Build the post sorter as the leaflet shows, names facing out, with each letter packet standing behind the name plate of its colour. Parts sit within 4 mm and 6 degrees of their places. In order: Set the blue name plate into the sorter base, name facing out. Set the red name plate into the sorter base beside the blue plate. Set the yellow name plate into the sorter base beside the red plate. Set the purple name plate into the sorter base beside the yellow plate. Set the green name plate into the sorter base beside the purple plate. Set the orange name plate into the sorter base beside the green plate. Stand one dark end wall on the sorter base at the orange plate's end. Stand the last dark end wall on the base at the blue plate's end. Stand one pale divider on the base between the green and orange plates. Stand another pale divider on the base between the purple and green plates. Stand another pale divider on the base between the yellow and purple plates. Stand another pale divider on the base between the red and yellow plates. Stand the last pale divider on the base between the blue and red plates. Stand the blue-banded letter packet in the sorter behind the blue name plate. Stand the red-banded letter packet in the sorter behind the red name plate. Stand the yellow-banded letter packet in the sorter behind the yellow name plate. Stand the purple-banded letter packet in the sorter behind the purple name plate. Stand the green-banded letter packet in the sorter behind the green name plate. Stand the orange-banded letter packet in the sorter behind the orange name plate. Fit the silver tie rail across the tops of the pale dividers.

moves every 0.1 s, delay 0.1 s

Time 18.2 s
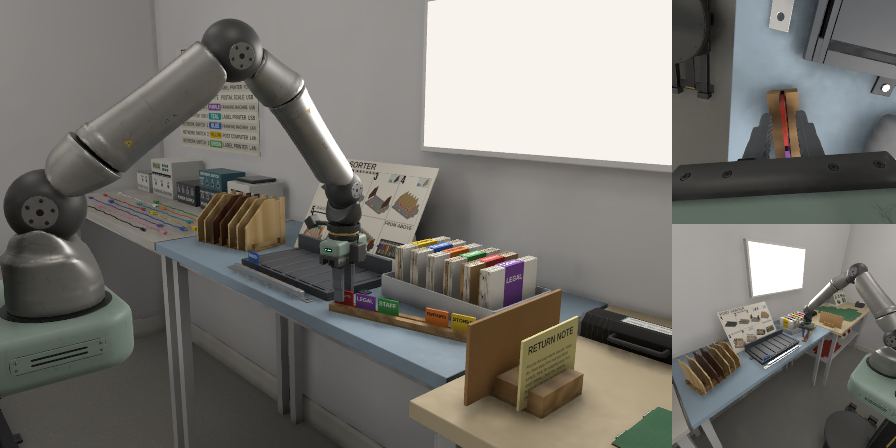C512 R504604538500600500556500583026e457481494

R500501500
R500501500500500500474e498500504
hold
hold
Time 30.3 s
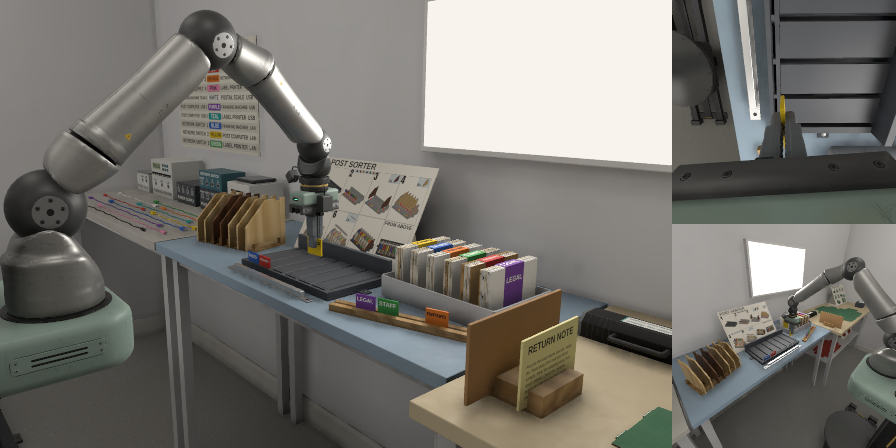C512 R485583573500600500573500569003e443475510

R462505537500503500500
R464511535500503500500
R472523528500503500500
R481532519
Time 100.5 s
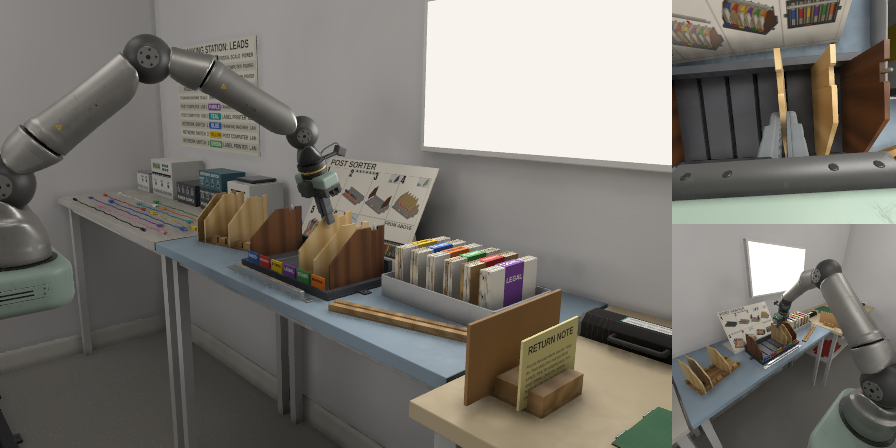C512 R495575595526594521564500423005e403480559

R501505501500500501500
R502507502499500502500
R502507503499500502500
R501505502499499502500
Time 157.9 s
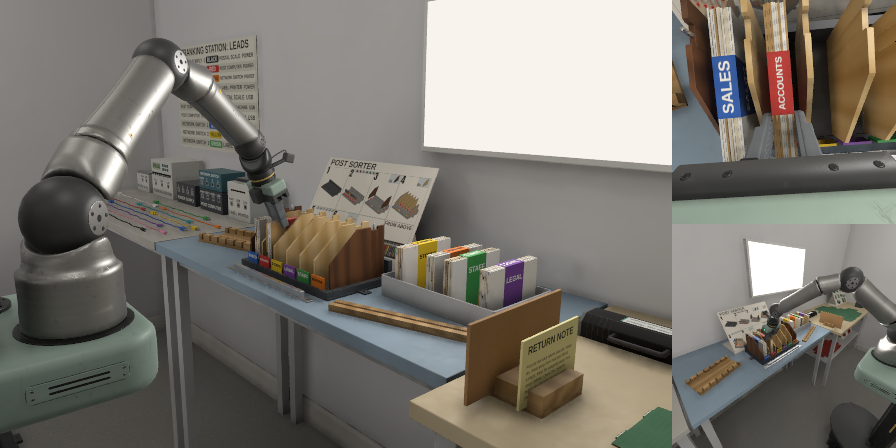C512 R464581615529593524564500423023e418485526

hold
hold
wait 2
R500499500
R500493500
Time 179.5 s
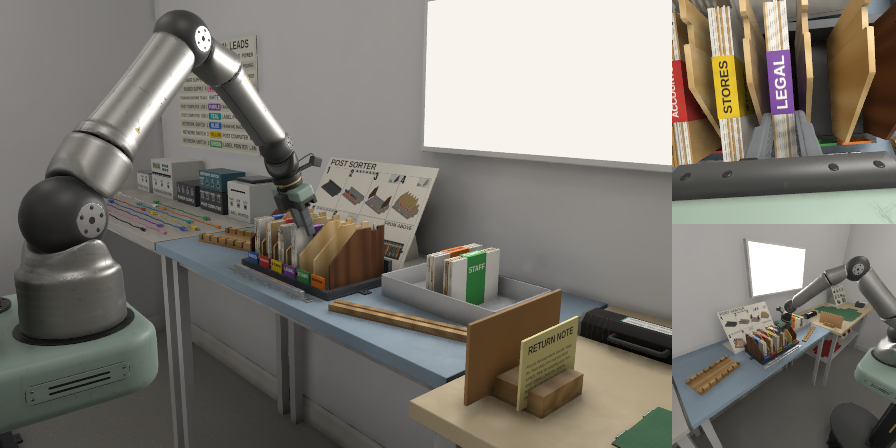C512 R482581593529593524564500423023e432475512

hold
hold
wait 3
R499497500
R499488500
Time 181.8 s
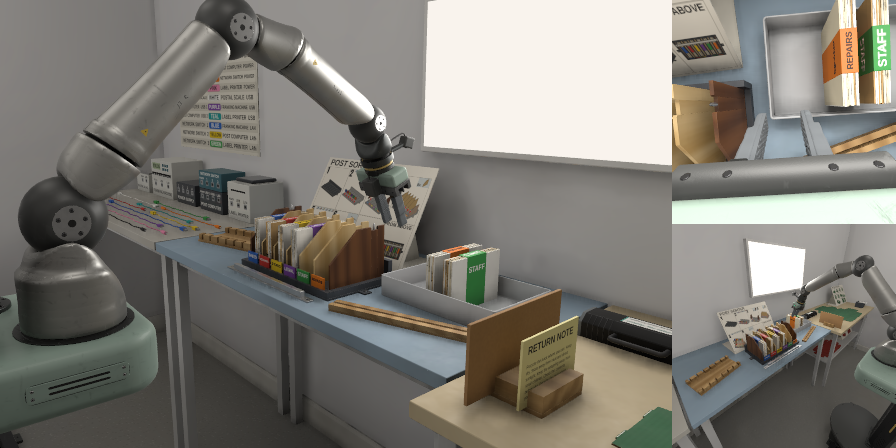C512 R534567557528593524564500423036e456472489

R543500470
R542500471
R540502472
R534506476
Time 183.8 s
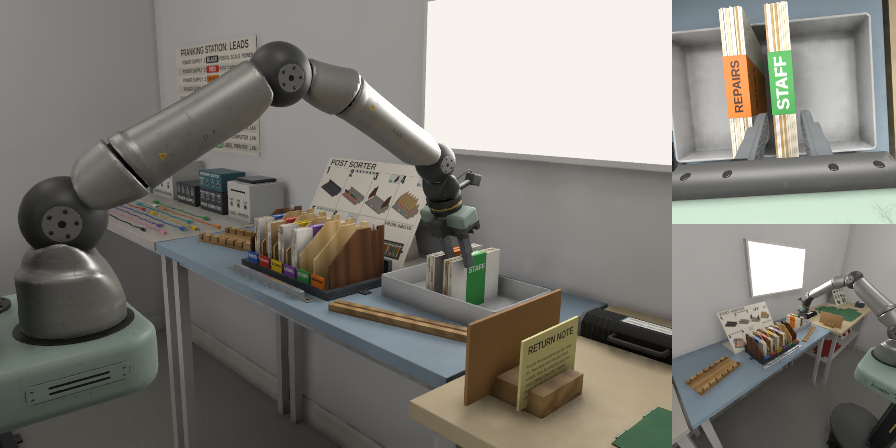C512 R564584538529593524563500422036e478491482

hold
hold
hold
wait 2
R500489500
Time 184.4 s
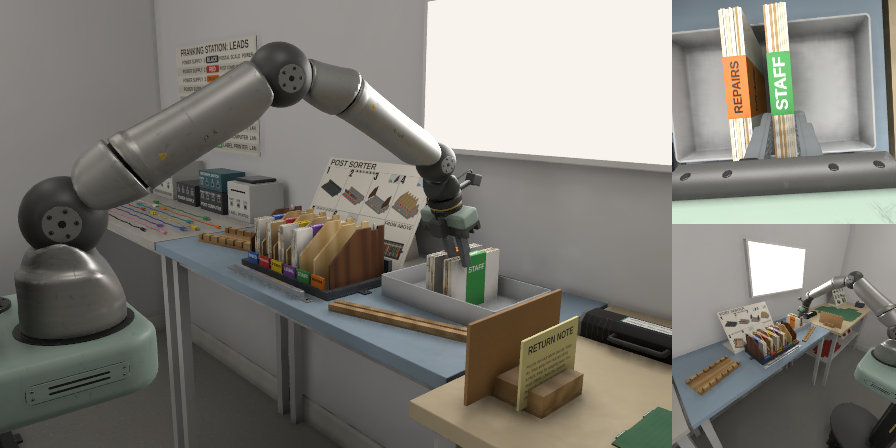C512 R564584538529593524563500422023e478491481

R500476500
R500461500
R500452500
R499446500
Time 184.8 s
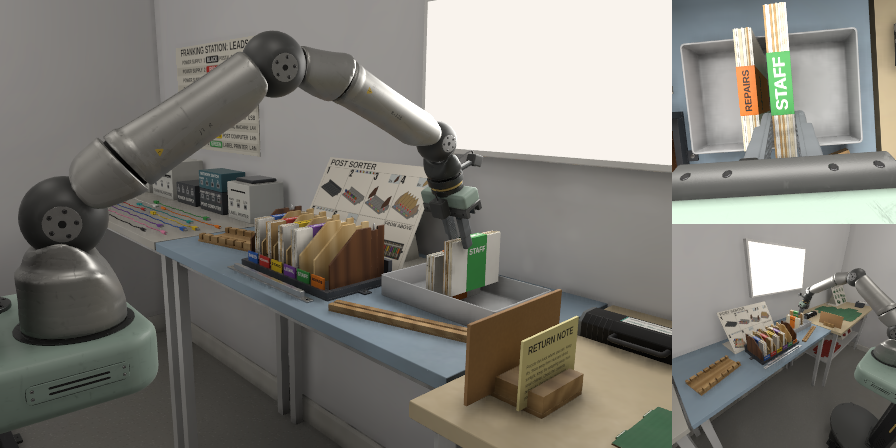C512 R564572538529593523563500422023e475487481

R498445501
R493447505
R485451509
R474459515
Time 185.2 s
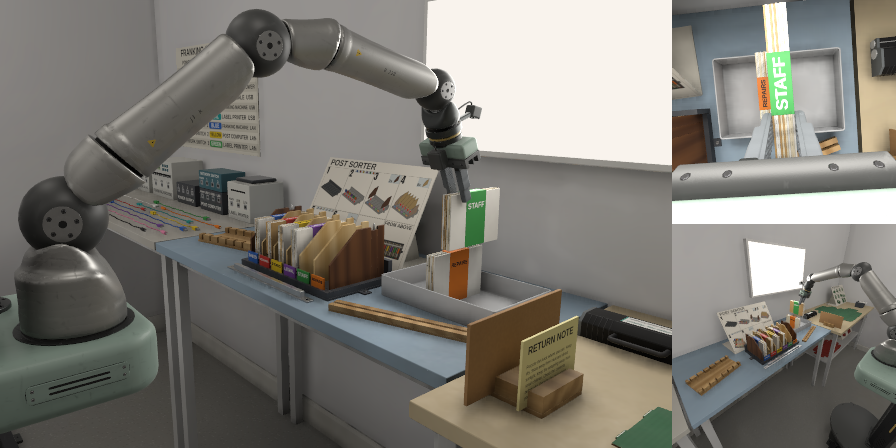C512 R562548540529593524563500422023e470480479

R465469521
R458482525
R455492527
R453498528
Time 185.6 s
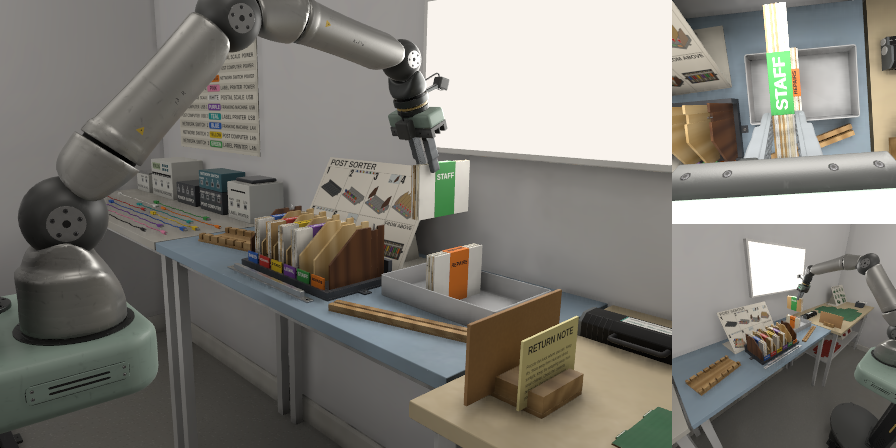C512 R546536549530593524563500422023e459470481

R453500528e477486504
R453500527
R453499527
R452499528
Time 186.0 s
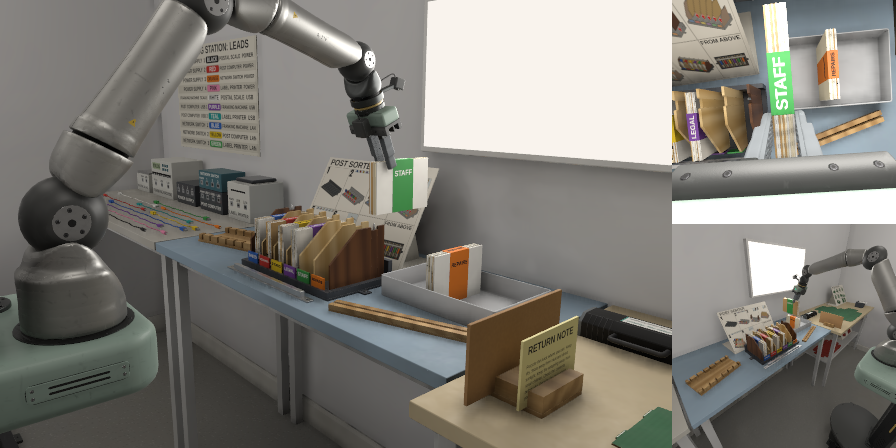C512 R525536562530593524563500422023e447463483

R453500528500499500500
R454502528
R455505527
R460515524
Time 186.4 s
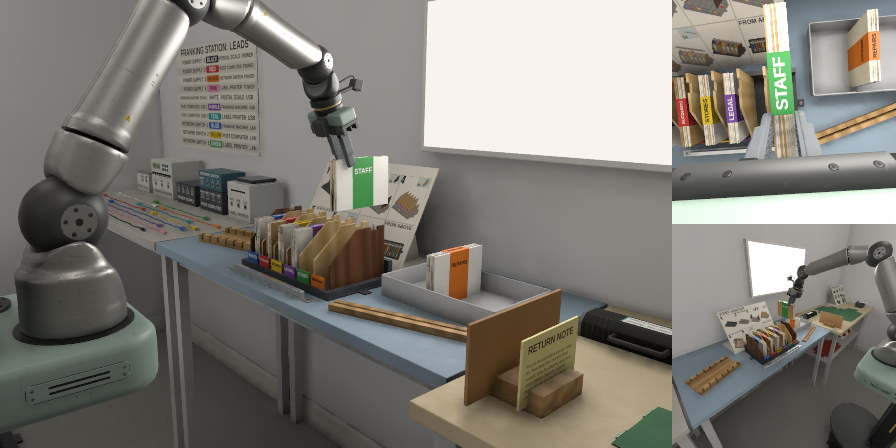C512 R503537574529593524563500423023e438460487

R468526519
R480540513
R489548507
R496552504
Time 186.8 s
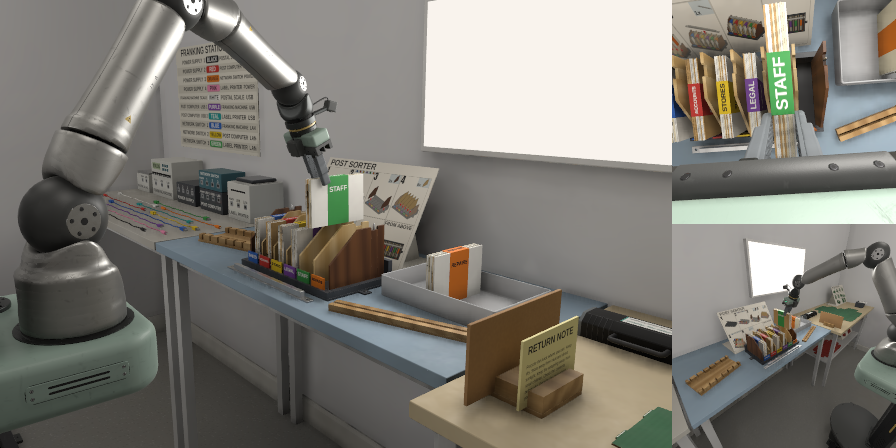C512 R491551582529593524563500423023e434462493

R500548502
R501537500
R501524499
R500511500
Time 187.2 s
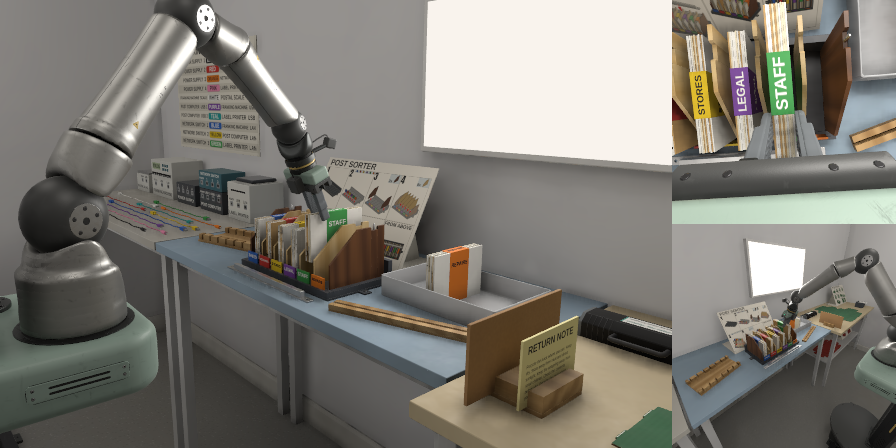C512 R491570582529593524563500423023e437467500

hold
hold
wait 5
R500507500
R500514500
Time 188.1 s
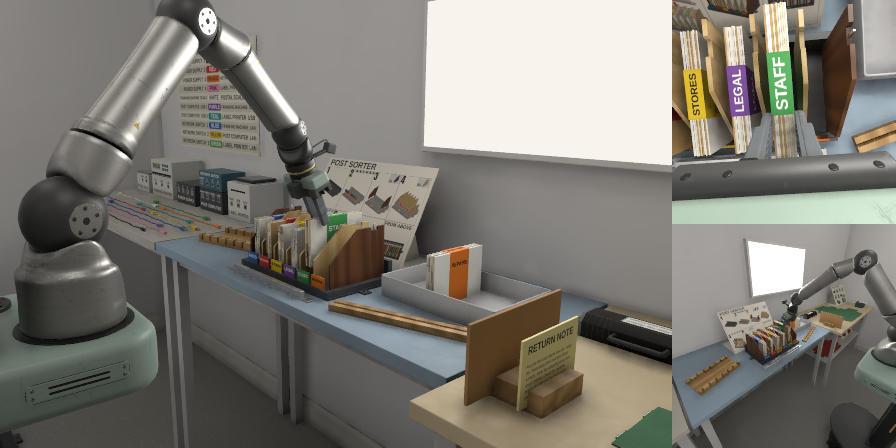C512 R491572583529593524563500423023e438468502

R500517500
R500514500
R500510500
R500507500
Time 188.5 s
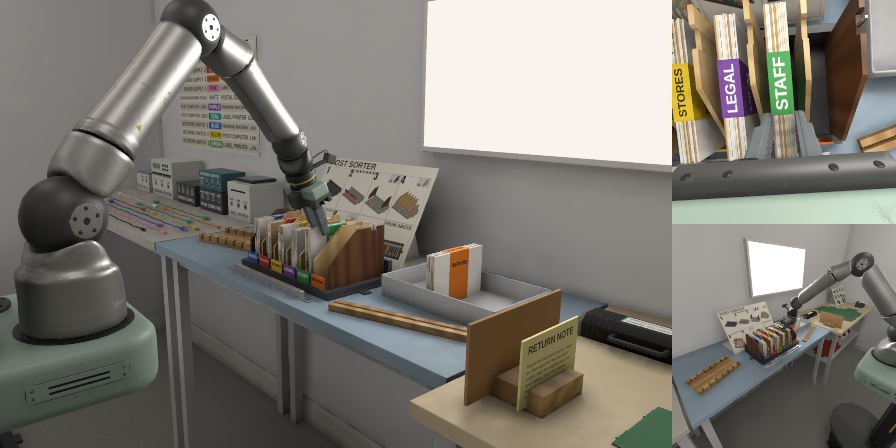C512 R491578583529593524563500423023e438471504

hold
hold
R501500500500500500513
hold
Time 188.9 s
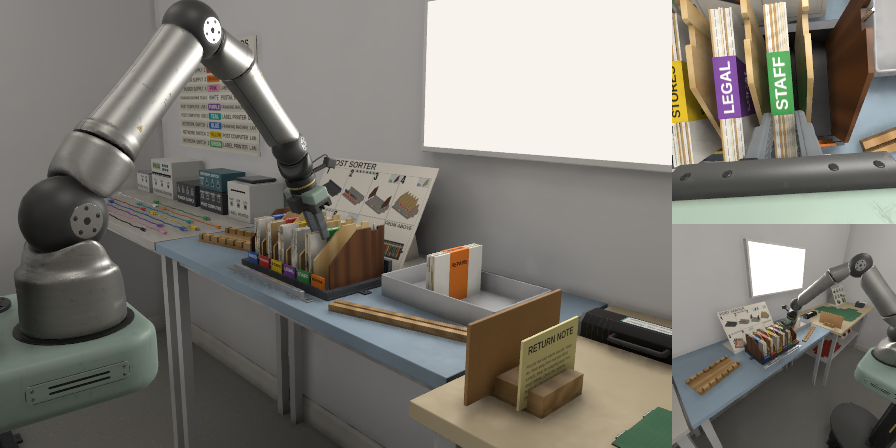C512 R491580583529593524563500423023e439472505

hold
hold
hold
hold
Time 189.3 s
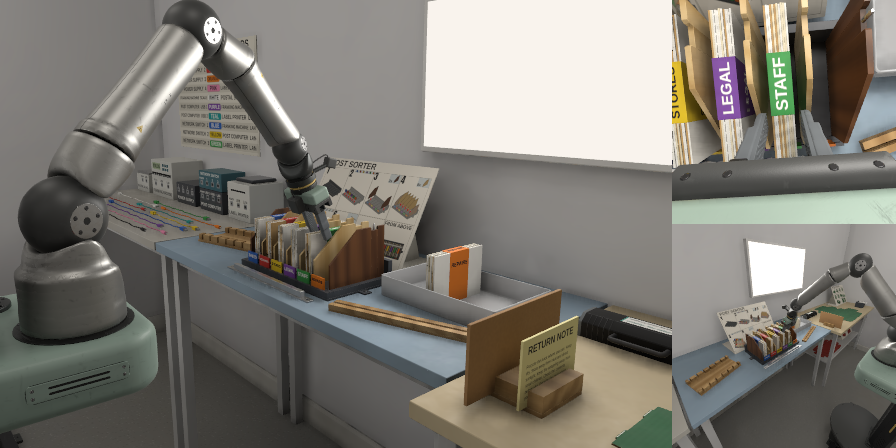C512 R491580583529593524563500423036e439472505

R500497500
R500490500
R500482499
R503475497
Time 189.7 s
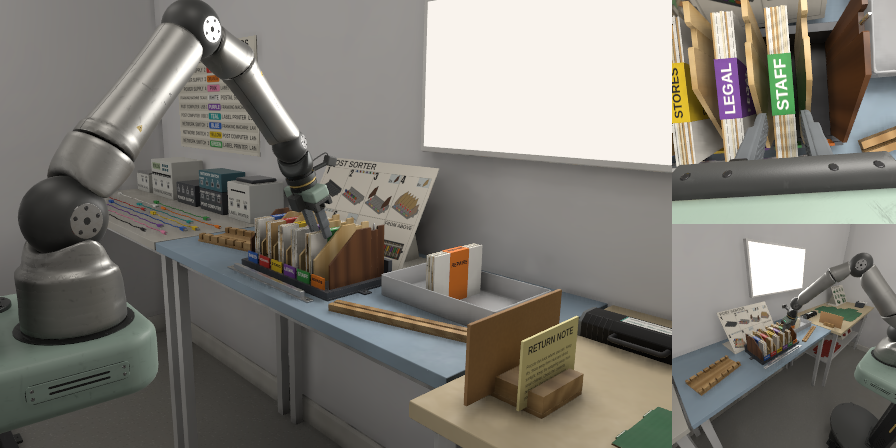C512 R491578583529593524563500423036e439471504

R509472496
R519479490
R528489484
R537496480
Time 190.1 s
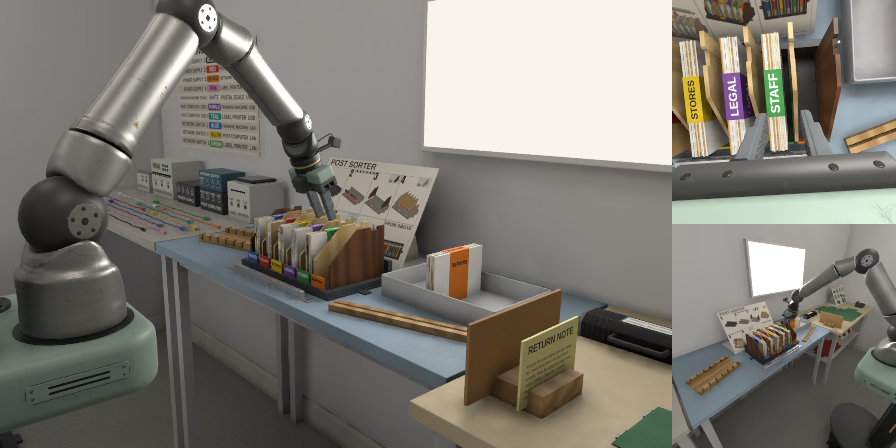C512 R495568580529593524563500423036e439467499

R542499477
R544501475
R544500475
R543500476
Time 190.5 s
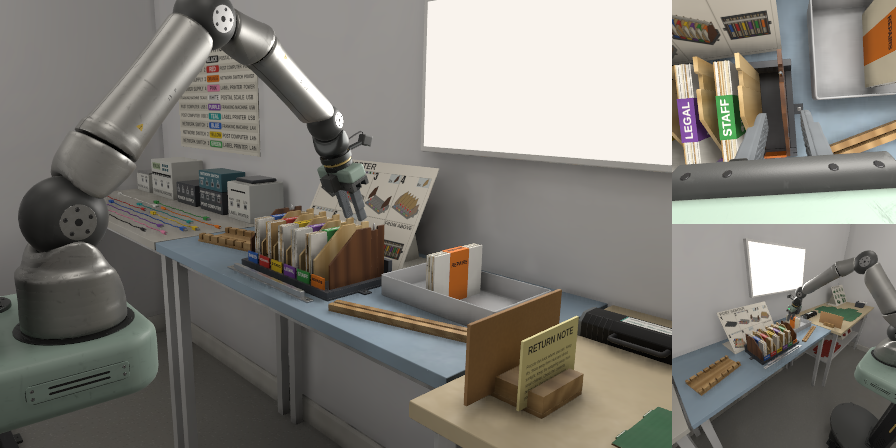C512 R513567570529593524564500423036e448469493

R543500476
R544500475e526512484
R544500476
R544500476
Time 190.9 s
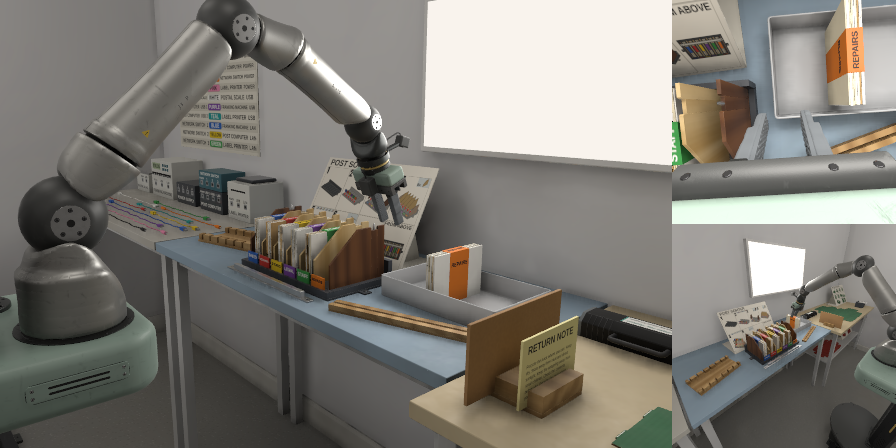C512 R533567559529593524564500423036e459473487

R542501477
R536505480500501500500
R528510484
R517514491
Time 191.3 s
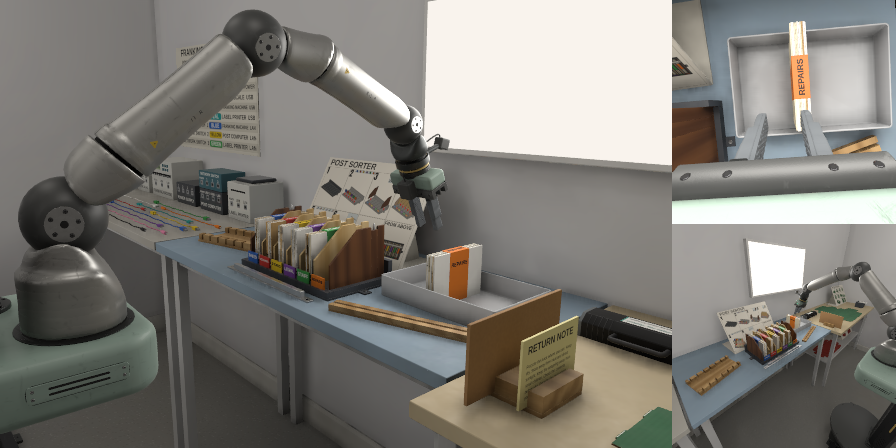C512 R551568549529593523563500422036e469480482

R508514496
R502509499
hold
hold
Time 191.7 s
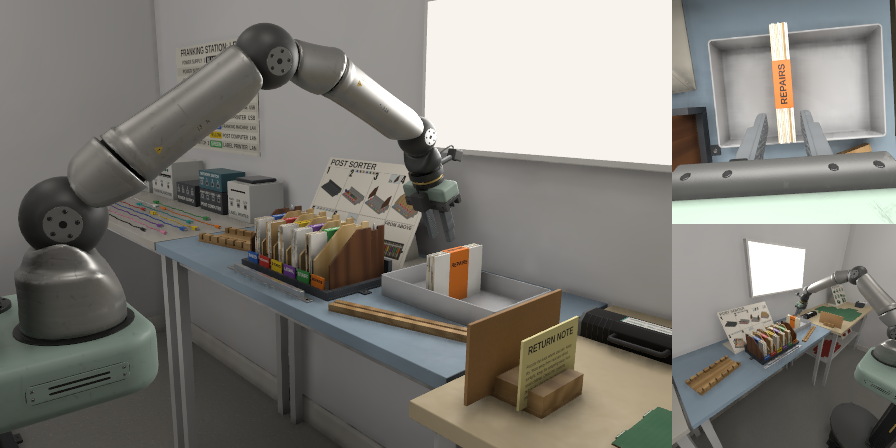C512 R556573546529593523563500422036e473484482

hold
R500506501
R501513501
R502519501
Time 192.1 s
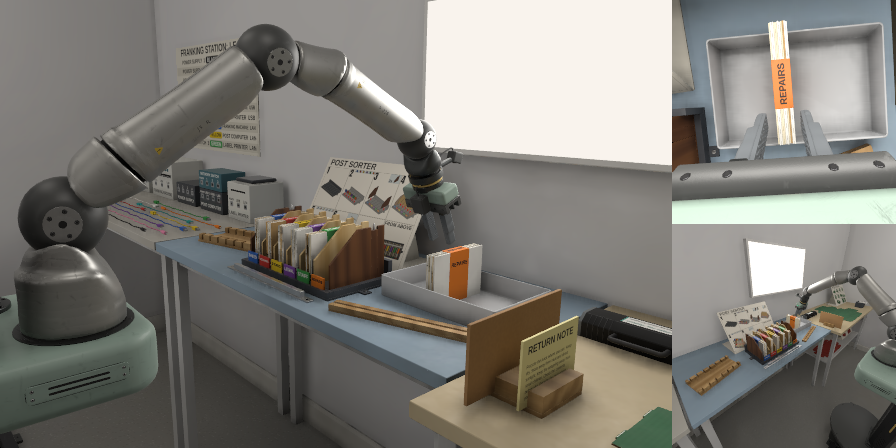C512 R556575546529593523563500422036e473485482

R502520502
R502517502
R501512501
R501507500
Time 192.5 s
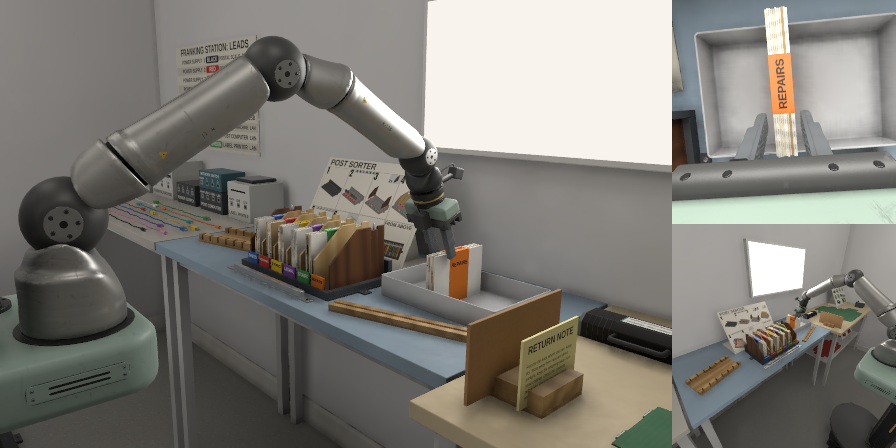C512 R557583547529593523563500422036e475489484

R500504500
R500502500
hold
R500500500500500500464
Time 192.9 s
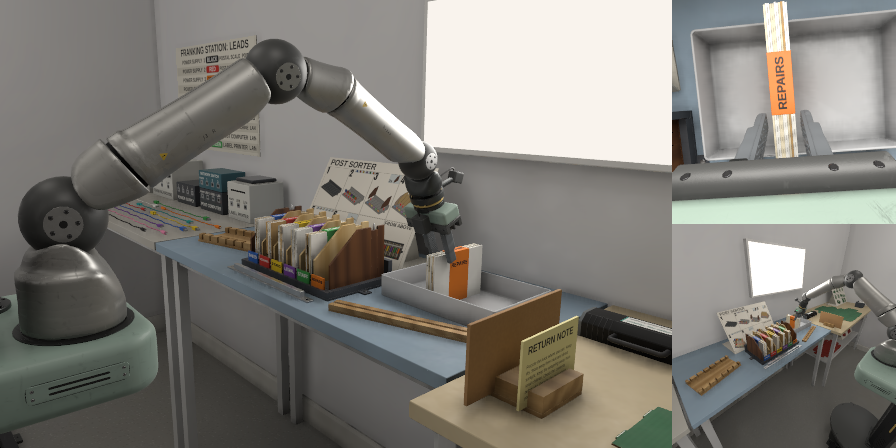C512 R557584547529593523563500422036e476490484

hold
R500500500
hold
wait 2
R500490500
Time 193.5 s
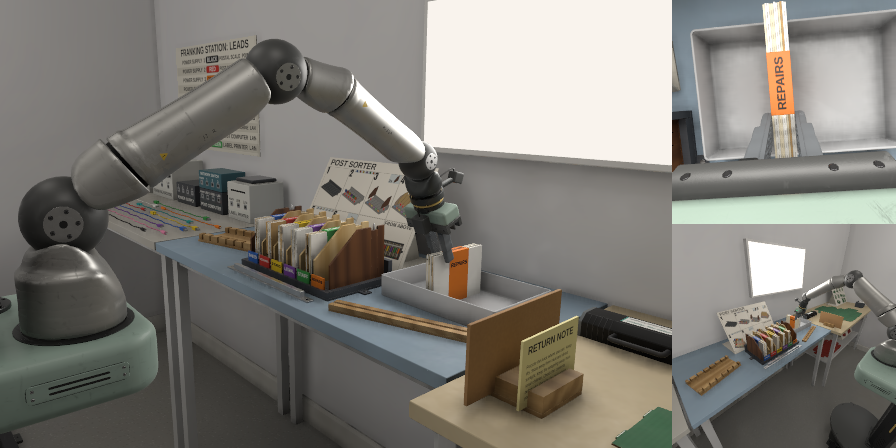C512 R557584547529593523563500422023e476490484

R500478500
R500463500
R500454500
R500449500
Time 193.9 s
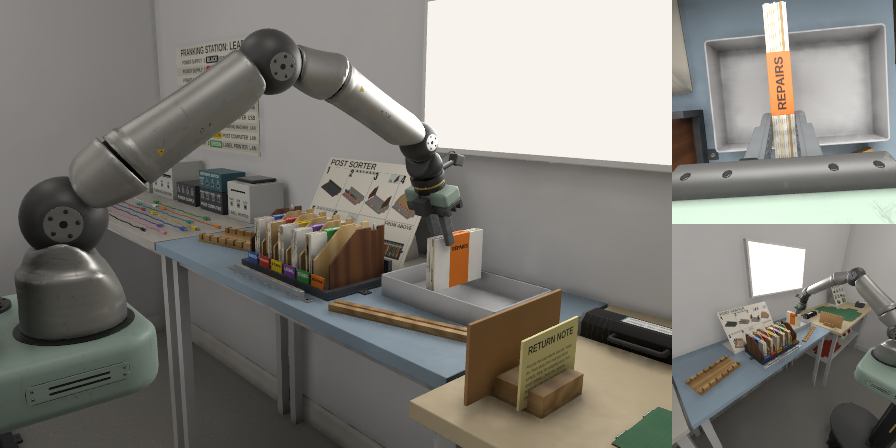C512 R557573547529593523563500422023e474486483

R499448501
R495449502
R489451505
R478458509
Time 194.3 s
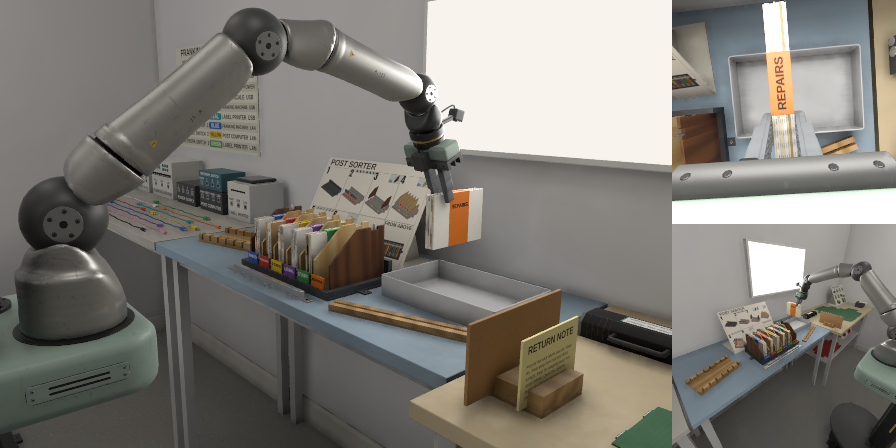C512 R555550548529593523563500422023e468479481

R468466513
R460478516
R455489519
R453495520500499500500
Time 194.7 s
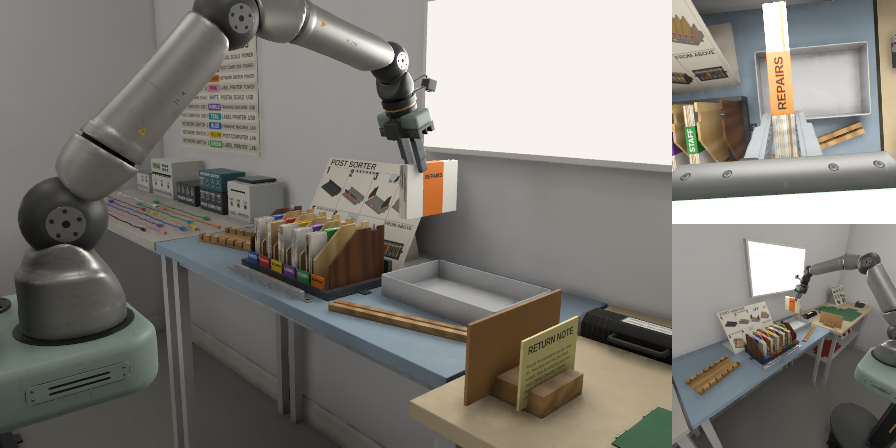C512 R540537554529593523563500422023e458469481

R452498519
R452499519
R452500520
R454503519e482491501
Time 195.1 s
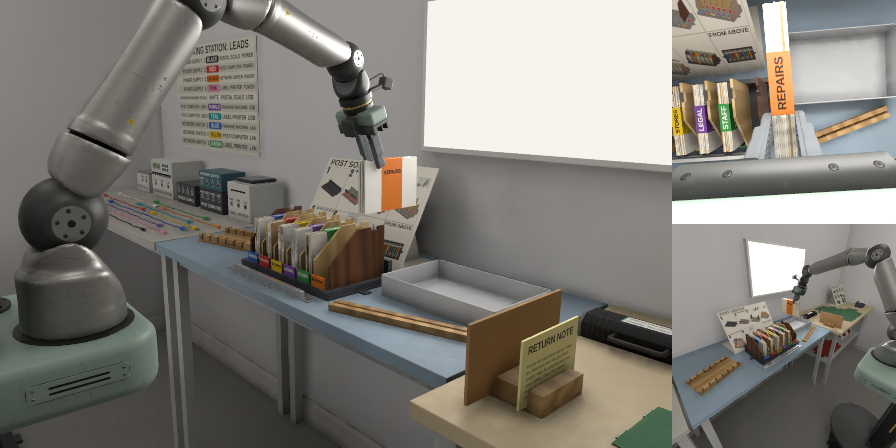C512 R519536563529593524563500423023e445462482

R457508518
R466519514
R475530511
R488541506
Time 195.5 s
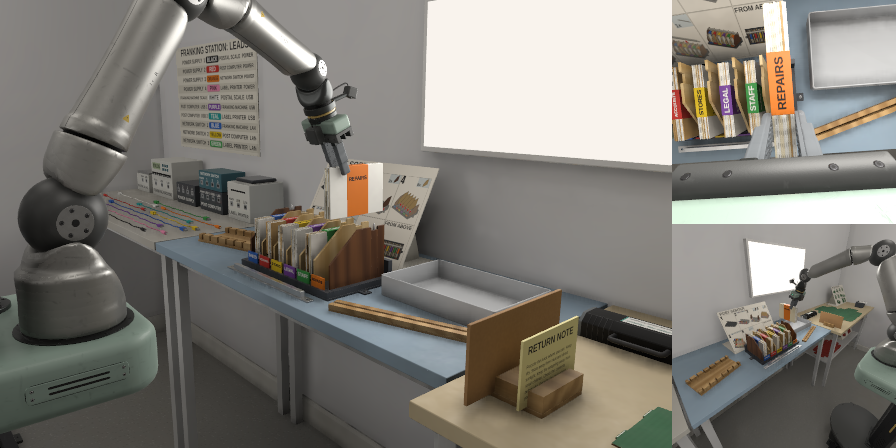C512 R501543570529593523563499423023e438459483

R496547503
R500549501
R500545501
R501534500
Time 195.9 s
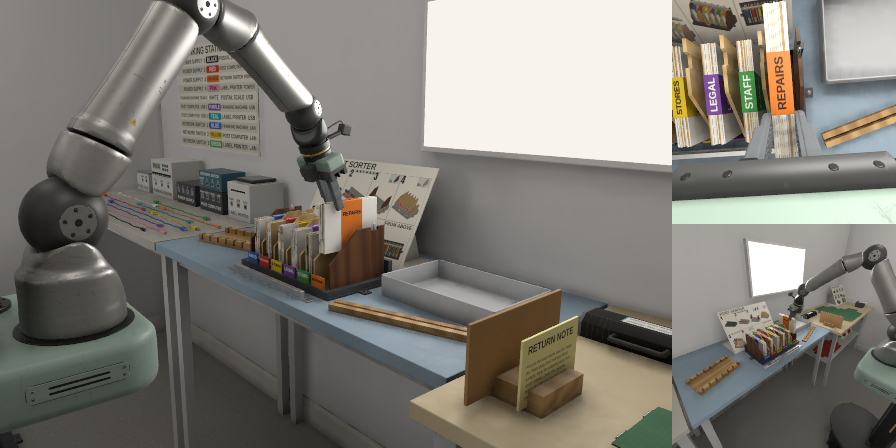C512 R499563571529593523564500423023e441463490

R501521500
R500510499
R500503500
hold
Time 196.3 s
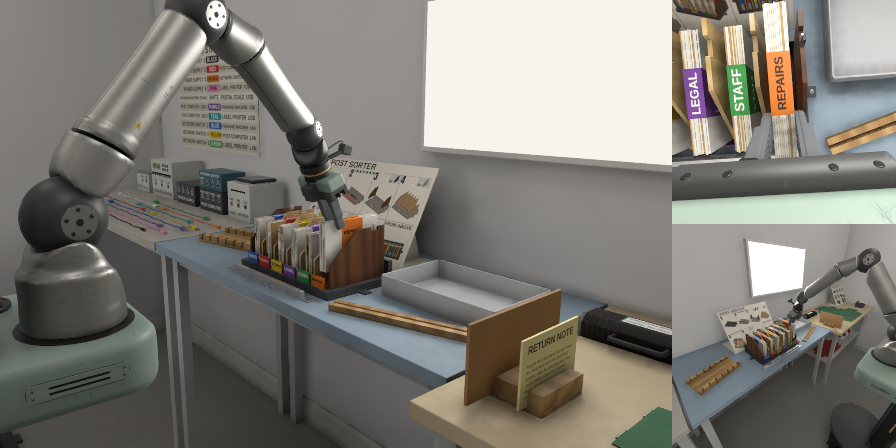C512 R500572571529593524564500423023e443466494

hold
R500507500
R500514500
R500517501
R500514500
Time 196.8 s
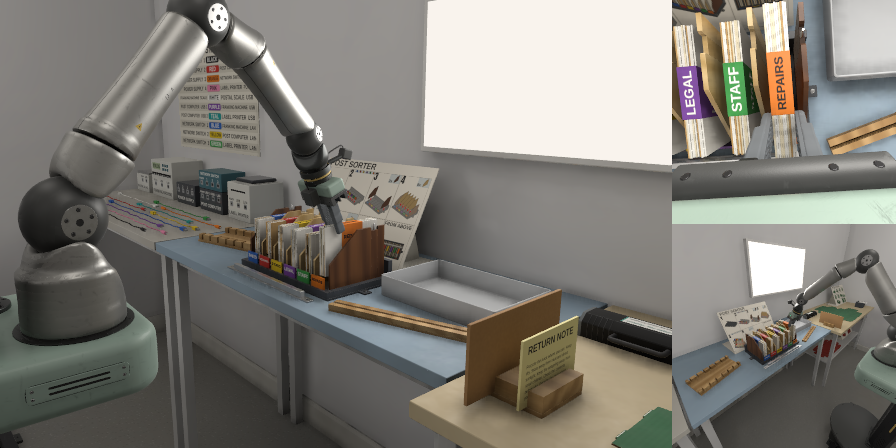C512 R500575572529593523563500423023e444468495

R500510500
R500507500
hold
hold
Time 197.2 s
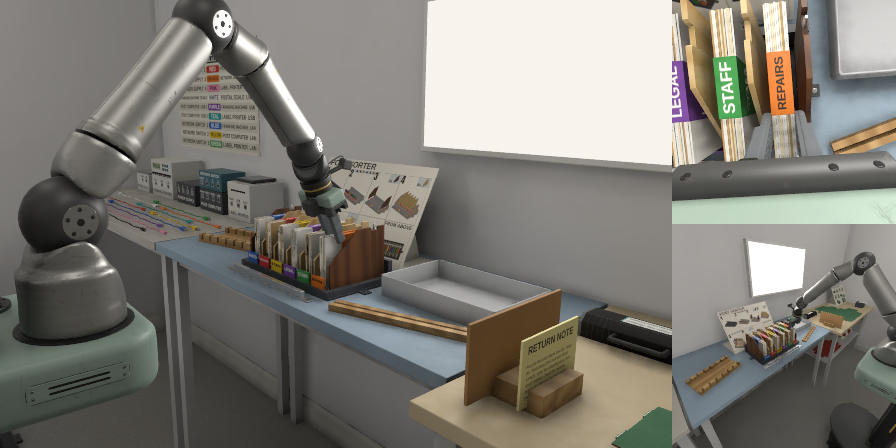C512 R500580572529593523564500423023e445470497

hold
R500500500500500500513
hold
hold
